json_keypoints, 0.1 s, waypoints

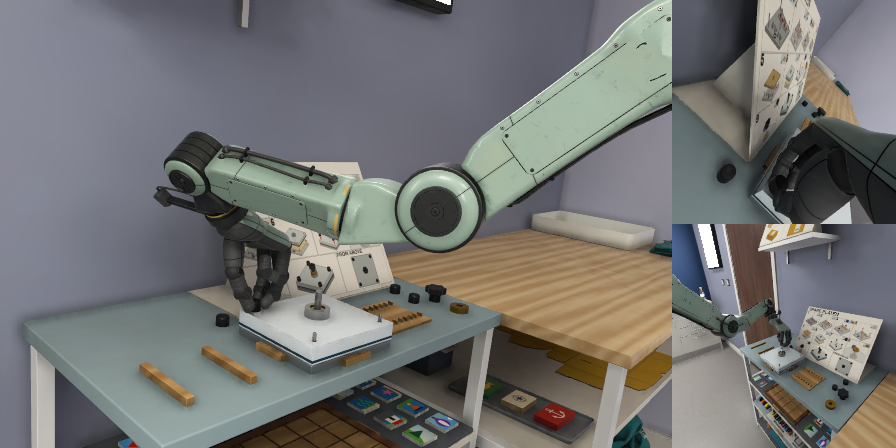R 654 183 63, -6 -5 -100, 18 -98 4, 11, tips 16 42 146, 31 73 149, 7 70 147, -13 51 68. Base. Camera -92 691 377, 73 -66 -19, -65 -75 9
{"arm": {"points": [661.6, 188.9, 182.7, 651.2, 198.4, 62.5, 656.8, 168.1, 63.6], "thumb": [15.6, 41.5, 146.4], "index": [31.2, 73.2, 148.8], "middle": [6.6, 69.8, 146.6], "ring": [-13.3, 51.5, 67.6]}, "base": [0.0, 0.0, 0.000]}

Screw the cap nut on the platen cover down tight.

{"arm": {"points": [662.0, 187.6, 184.2, 653.3, 191.6, 64.1, 656.7, 171.9, 64.9], "thumb": [15.5, 41.4, 146.9], "index": [31.2, 71.7, 148.8], "middle": [7.7, 70.3, 147.7], "ring": [-13.2, 49.8, 69.1]}, "base": [0.5, 0.0, 0.000]}
